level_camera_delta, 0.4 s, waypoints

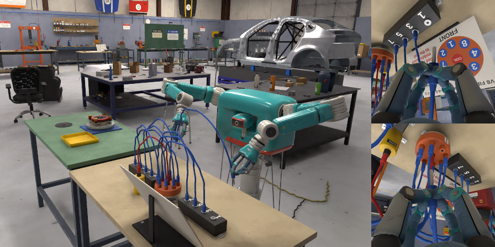R -32 521 1547, -16 83 -53, 63 -33 -71, 6, tips 0 -5 120, 5 0 120, 0 15 121, -17 0 122. L 210 537 1168, -55 83 -9, 59 32 -74, 6, tips 0 4 118, 6 0 120, 0 -16 122, -16 0 122. Base. Camera 803, 1 28 96, 100 -2 0

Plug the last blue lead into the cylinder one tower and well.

R518568457485530499494t500513490i478500483m498477485r527499482 L462577512503464514494t500484487i471500474m500533474r534500474
